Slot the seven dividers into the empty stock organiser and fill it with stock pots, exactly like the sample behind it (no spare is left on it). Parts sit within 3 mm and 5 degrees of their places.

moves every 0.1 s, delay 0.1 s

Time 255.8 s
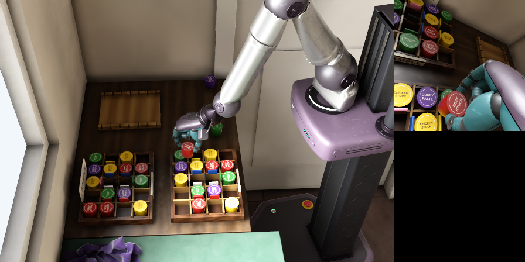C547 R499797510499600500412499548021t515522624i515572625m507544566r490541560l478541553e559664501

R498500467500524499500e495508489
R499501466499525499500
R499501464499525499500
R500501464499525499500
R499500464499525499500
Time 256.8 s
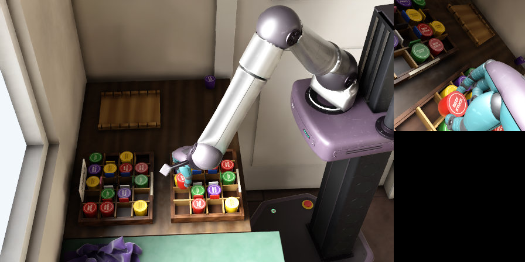C547 R496797480499600500466500594021t515522624i515572625m507544566r490541560l478541553e551676490

R498500470499521499500e491522483
R499502477500516499500e493520485
R500506486500510500500
R500507494
hold
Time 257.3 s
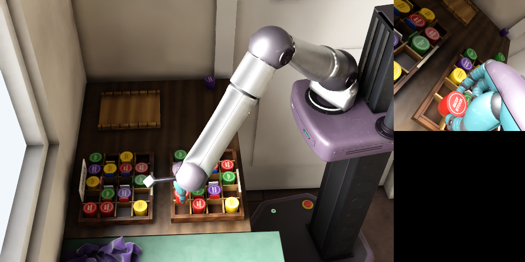C547 R496798471500600500487500599021t515522624i515572625m507544566r490541560l478541553e548683485

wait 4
R501499502
hold
hold
hold
R501506503
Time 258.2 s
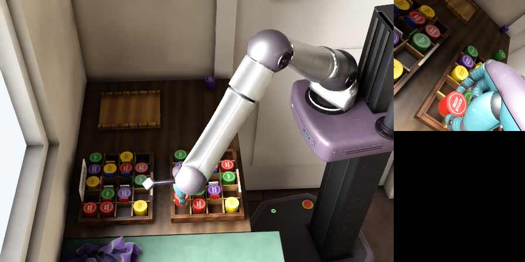C547 R496799470500600500487500599021t515522624i515572625m507544566r490541560l478541553e548683484

R502513504
R502520504
R501523503
R500522502
R501520502
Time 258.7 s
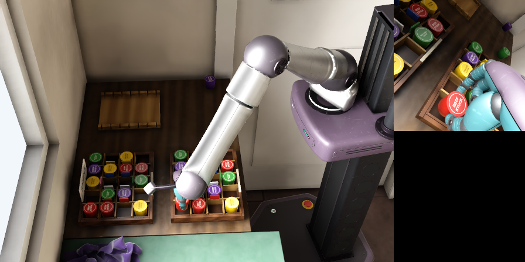C547 R496807471500600500487500599021t515522624i515572625m507544566r490541560l478541553e545688483

R501515501
R501511501
hold
hold
hold
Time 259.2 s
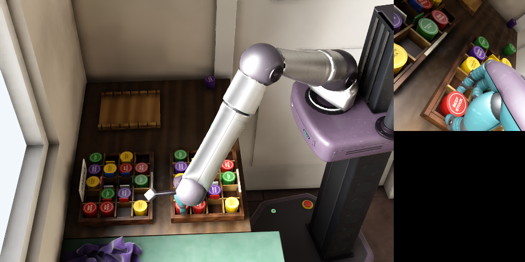C547 R496811471500600500487500599021t515522624i515572625m507544566r490541559l478541553e544691482

R501501501t500505499i500495499r500501499
Rt500502500i500498500r500500499
Rt500499500i500501500r500499500
R501500501t500497500i500504500r500500501
Rt500495500i500505500
hold
Ri500504500
